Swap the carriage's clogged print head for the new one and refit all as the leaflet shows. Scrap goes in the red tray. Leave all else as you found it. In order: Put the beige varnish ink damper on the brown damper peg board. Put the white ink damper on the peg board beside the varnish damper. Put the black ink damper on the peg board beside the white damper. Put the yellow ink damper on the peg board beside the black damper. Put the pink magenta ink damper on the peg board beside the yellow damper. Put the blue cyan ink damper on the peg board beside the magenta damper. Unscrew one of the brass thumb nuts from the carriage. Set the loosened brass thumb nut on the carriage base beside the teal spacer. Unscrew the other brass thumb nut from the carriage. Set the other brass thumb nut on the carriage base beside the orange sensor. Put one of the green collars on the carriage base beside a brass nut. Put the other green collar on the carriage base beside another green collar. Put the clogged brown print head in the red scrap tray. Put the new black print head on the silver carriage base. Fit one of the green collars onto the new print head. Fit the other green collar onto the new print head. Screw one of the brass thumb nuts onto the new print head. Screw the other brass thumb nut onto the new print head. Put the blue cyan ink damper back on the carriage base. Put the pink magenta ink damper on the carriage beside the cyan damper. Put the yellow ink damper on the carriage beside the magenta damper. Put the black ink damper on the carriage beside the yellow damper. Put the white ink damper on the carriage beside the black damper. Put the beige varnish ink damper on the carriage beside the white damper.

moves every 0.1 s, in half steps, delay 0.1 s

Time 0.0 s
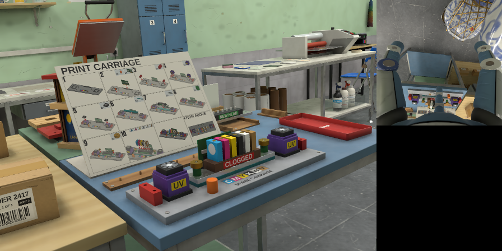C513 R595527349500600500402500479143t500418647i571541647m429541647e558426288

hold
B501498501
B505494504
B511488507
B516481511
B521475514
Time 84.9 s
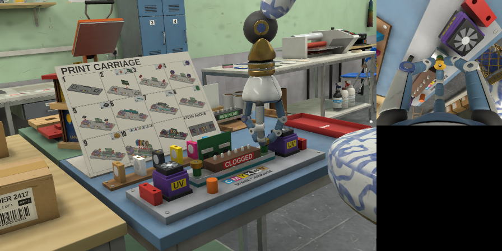C513 R540562458500600500566500424020t500483646i517509646m486510646e592438445

R501498498500506500500t500499500i501500500m499500500
R501498498500512500500t500499500i502501500m499501500
R500494500498536499500t500498500m499501500
R502492501498566499500t500498500i502502500m498501500
R500492500500590500500i501501500
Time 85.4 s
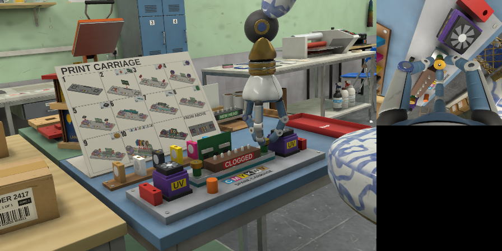C513 R541562458499600500555500416025t500480647i519510647m484511646e592438444

R500494500500600500500t500498500
R500496500498606499500m498500500
R500498500498606499500i500501500
R500498500501608498500
R500500500501606498500
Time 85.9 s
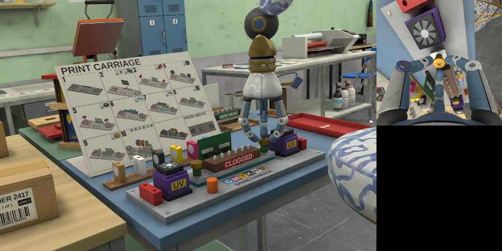C513 R541560458499600500458500409030t500477647i520511647m481511646e587435436

R500500500498608499500
R500500500498608499500
R500500500500608500500
R500500500500606500500
R502500501500606500500
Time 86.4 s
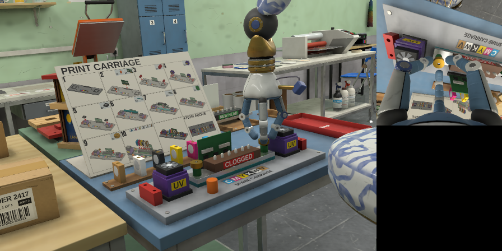C513 R540560458500600500403500477030t500477647i520511647m481511646e584434432

R500498500500608500500
R500498500500608500500
R500500500498606499500
R500500500498608499500
R500500500500606500500
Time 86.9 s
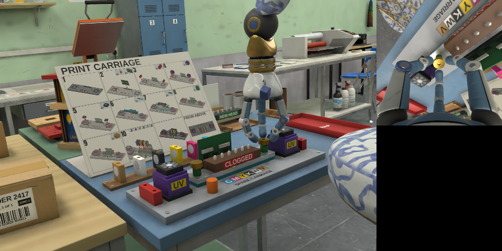C513 R541560458500600500435500576030t500477647i520511647m481511646e580434427

R502500501500606500500
R502500501500608500500
R500500500500608500500
R500500500500606500500
R500500500500606500500
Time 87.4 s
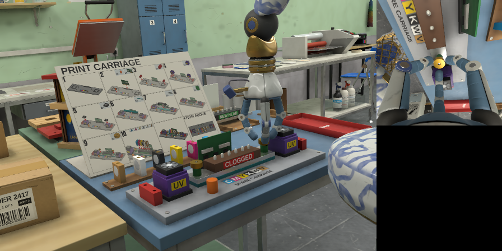C513 R541560458499600500528500596030t500477647i520511647m481511646e576434423

R500500500500608500500
R500500500500608500500
R500502500500606500500
R500506500500596500500
R500510500501580498500
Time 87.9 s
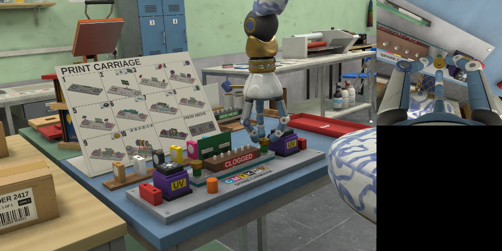C513 R541561458499600500592501538030t500477647i520511647m481511646e573434419

R500508500500548500500
R500504500500516500500
hold
hold
hold
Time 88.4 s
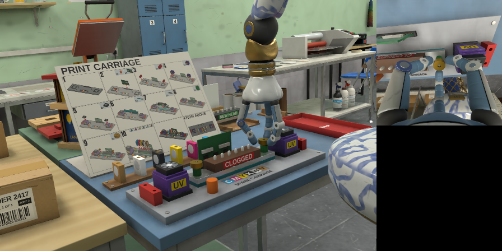C513 R541562458500600500600500501030t500477647i520511647m481511646e570436418

hold
hold
R501500498
hold
R500500500
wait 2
R500500500500498500500t500505500i495497500m504498501
R500500500500496500500
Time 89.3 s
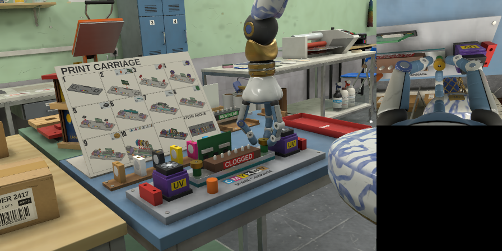C513 R541562458500600500600500501030t500477647i520511647m481511646e570436418

R500500500500496500500t500505500i495497500m504498500
R500500500500490500500t500501499i498499499m502499499
R500500500500464500500t500506497i492496496m508495496
R500500500500434500500t500511495i486492492m514492492
R500498500500410500500t500514493i482488489m519490489
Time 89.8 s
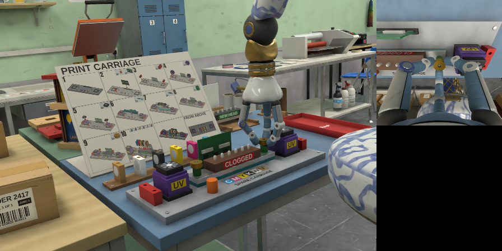C513 R541562458500600500599500514022t500482646i516510647m483509647e571435418

R500498500500398500500t500513494
R500498500500394500500
R500498500500392500500m518491490
R500498500500392500500
R500498500500392500500
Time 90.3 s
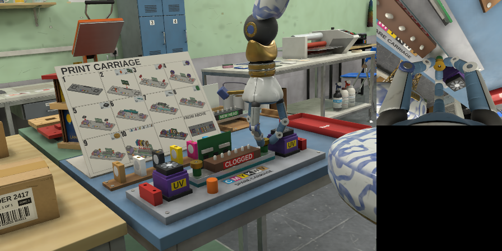C513 R541563458500600500540500592020t500483646i515510646m484508646e575435424

R500498500500392500500
R498498499500392500500
R498498499498392499500
R498498499498394499500i484487490m519492490
R501498498499394502500
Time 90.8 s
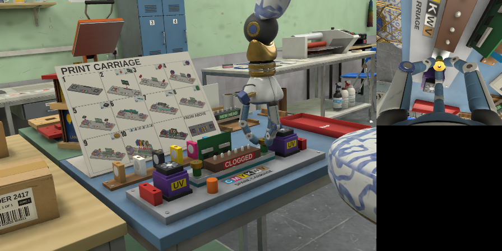C513 R541562458500600500454500589020t500483646i515510646m484508646e578435428

R501498498499392502500
R499498497500392500500
R499498497500392500500
R499498497500392500500
R501498498500394500500
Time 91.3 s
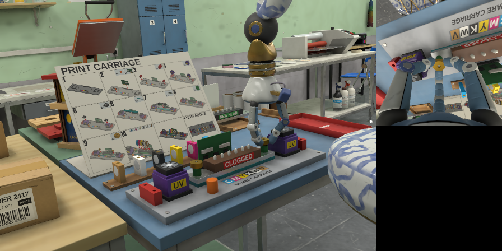C513 R541562458499600500400499499019t500483646i515509646m484509646e583435433

R501498498500394500500i486487490
R501498498500394500500
R499498497500392500500
R501498498500394500500
R501498498500392500500
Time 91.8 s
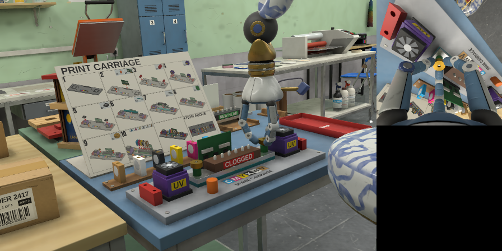C513 R541562458500600500438500422020t500482646i516508646m485509646e586436438

R501498498499392502500
R501498498499392502500
R500498500502394501500t500514493i483489490m516492491
R500498500502404501500
R500496500500420500500
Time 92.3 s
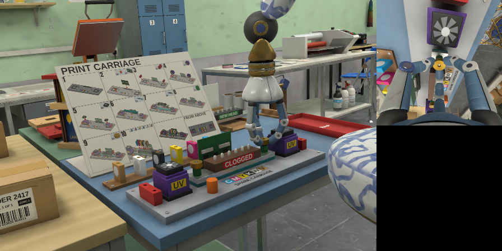C513 R541563458500600500540500408020t500482646i517508646m486509646e592438445

R500496500500452500500
hold
hold
hold
R500498500499502502500t500507497i491494495m508495496
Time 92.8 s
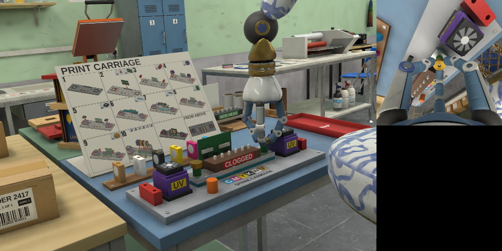C513 R541562458500600500565500424020t500482646i517508646m486509646e594439447

R500498500500504500500t500499500i499500500m500499500
R500496500500506500500i501500500m499500500
R500496500500512500500t500499500i501501500m499501500
R500494500500536500500t500498499i501501499m499501499
R500492500498566499500t500497499i502501499m498501499
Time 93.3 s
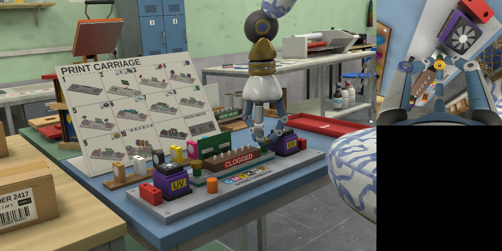C513 R541562458499600500558501419024t500480646i519509647m484510647e594439446

R500492500498588499500t500498500
R502494501500602500500i501501500m498501500
R500498500500606500500m498501501
R500498500498606499500t500499500i500501500
R500500500498608499500
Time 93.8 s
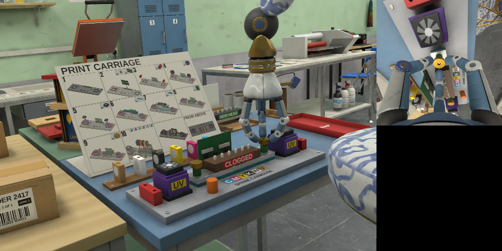C513 R541561458499600500476500403029t500478646i520510646m481512646e590436440

R500500500500608500500m499500500
R500500500500606500500
R502500501498606499500
R500500500498606499500
R500500500499608497500
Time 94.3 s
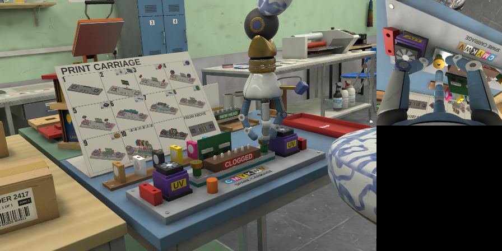C513 R541561458499600500403499477030t500477646i520511646m480512647e585434433

R500498500501606498500
R500498500500606500500
R501500498500608500500
R502500501500608500500
R500500500500608500500
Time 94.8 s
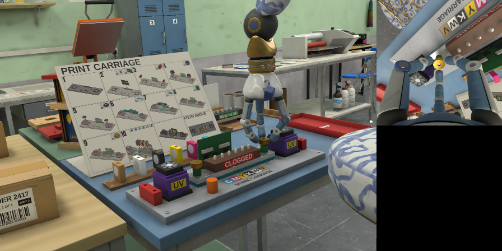C513 R541561458500600500428500569030t500477646i520511646m480512647e581434428

R500500500500606500500
R500500500500606500500
R500500500500608500500
R500498500500606500500
R500498500500606500500
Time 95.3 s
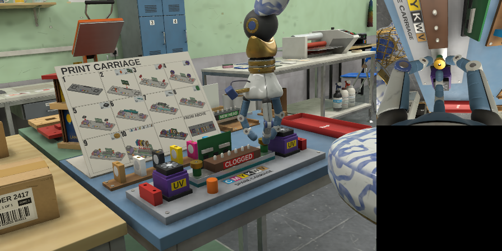C513 R541561458500600500519500598030t500477646i520511646m480512647e577434424

R500500500500608500500
R502500501500608500500
R500500500500608500500
R500502500500606500500
R500506500500596500500
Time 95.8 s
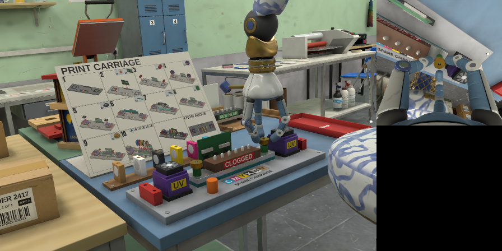C513 R541561458499600500593501538030t500477646i520511646m480512647e574434420

R500510500500580500500
R500508500500548500500
R500504500500518500500
hold
hold
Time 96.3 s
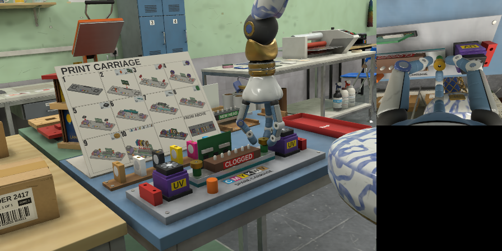C513 R541562458499600500600501500030t500477646i520511646m480512647e571435419

R500498500500496500500t500502500i498499500m502498500
R500498500500494500500t500504500i496498500m504497500
R500500500500494500500
R500500500500490500500t500504500i496498500m505498500
R500500500500464500500t500504501i500501500m501500500
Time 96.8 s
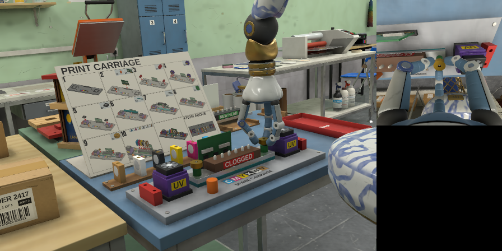C513 R541562458499600500600501505023t500481646i518510647m483509647e571435419

R500500500500434500500t500499500i499500499m502499499
R500500500500410500500t500504498i492494496m508495496
R502500501500398500500t500510494i485490492m515492492
R502498501500394500500t500514493i483488490m518491490
R500498500500394500500i484489491m518493491
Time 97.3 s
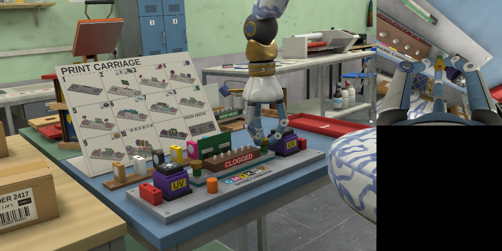C513 R541562458500600500565500576020t500482646i515510646m484506646e574435423

R500498500500392500500m518494491
R500498500499392502500
R500498500499392502500i485488491
R498498499500394500500
R498498499500394500500
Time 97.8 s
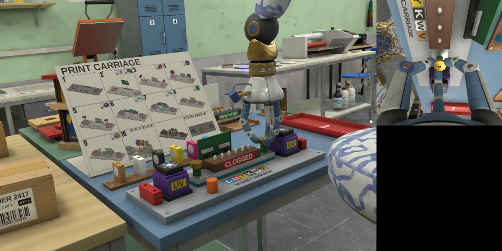C513 R541562458500600500472500596019t500483646i515510646m484506646e578434427

R498498499500392500500i486487491m519495490
R498498499500392500500
R498498499500392500500
R499498497500392500500
R499498497500392500500
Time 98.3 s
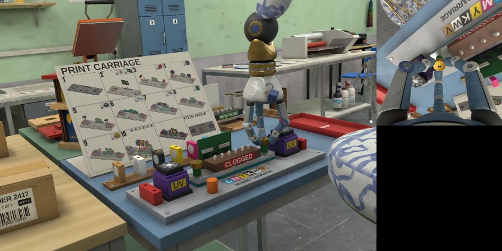C513 R541562458500600500408500538019t500482646i516509646m485507646e581435431

R499498497500392500500m519496491
R499498497500392500500
R499498497500392500500
R499498497500392500500
R500498496500392500500
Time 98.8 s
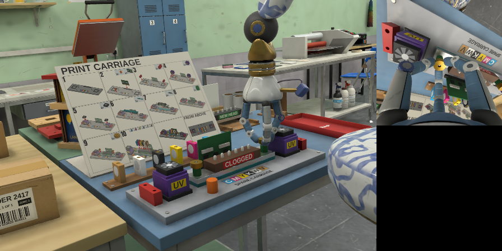C513 R541562458500600500418500443019t500482646i516509646m485507646e585435436

R500498496500392500500
R501498498500394500500
R501498498500394500500
R501498498500392500500e527510531
R501496498500394500500
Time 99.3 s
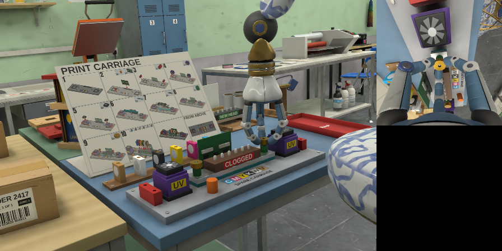C513 R540562458500600500513500401019t500482646i517508646m486507646e591438444

R501496498499404502500
R501498498499420502500
R502498501502452501500
R502496501502482501500
hold
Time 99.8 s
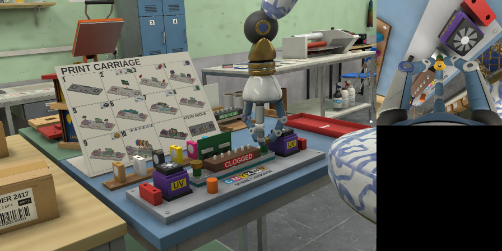C513 R541562458500600500566501425020t500482646i517508646m486508646e595440448

hold
R500498500500504500500t500510495i488491493m513496494
R500498500500506500500t500503499i496497498m504499498
R502496501500506500500t500499500i500501500m499500500
R502496501500510500500t500499500i501501500m499500500
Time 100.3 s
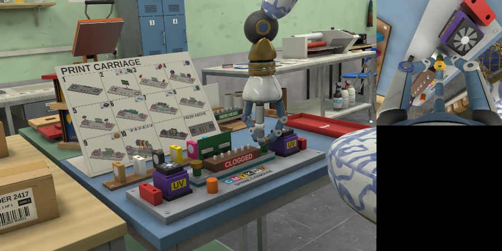C513 R541562458499600500564501423022t500481646i518509646m485509647e595440448

R500494500498536499500t500498500i501501500m499501500
R500492500498566499500t500498500i502501500m499501500
R501492498500590500500m499501499
R501494498500602500500t500500499
R500496500498606499500m499501500
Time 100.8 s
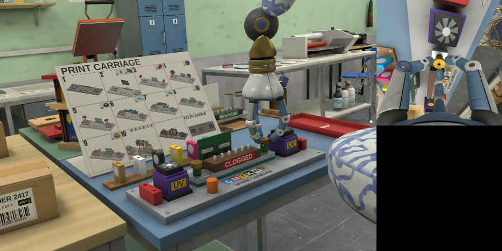C513 R541561458499600500516500401027t500478646i520510647m483510646e593438444

R499500502498608499500t500499500m497501500
R500500500500608500500i500501500
R500500500500608500500m498501500
R500500500498608499500t500499501
R500500500498608499500
